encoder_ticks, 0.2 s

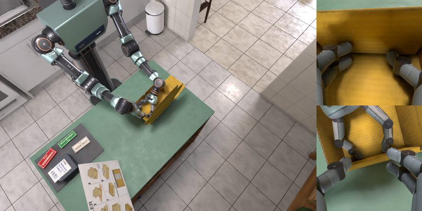R joints 37 -7 76 17 -109 25, 595 -95 109, 3 37 -93, 97 -24 -7, 49, tips 0 -34 145, 12 32 147, -12 33 147. L joints 32 -11 48 53 -72 -10, 597 -73 21, 12 -87 -48, -99 -6 -15, 50, tips 0 34 145, 12 -32 146, -12 -33 147. Torso joints 795. Base. Camera 1003 -370 1251, -27 30 -91, 76 65 -1
2469,1965,2915,2240,807,2335,49,0,-34,145,12,32,147,-12,33,147,2417,1921,2589,2650,1232,1930,50,0,34,145,12,-32,146,-12,-33,147,795,0,0,2048

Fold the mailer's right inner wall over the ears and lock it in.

2478,1967,2899,2245,810,2221,50,0,-35,145,12,32,146,-12,33,147,2417,1920,2576,2644,1245,1914,51,0,34,146,12,-35,147,-12,-33,147,794,0,0,2048
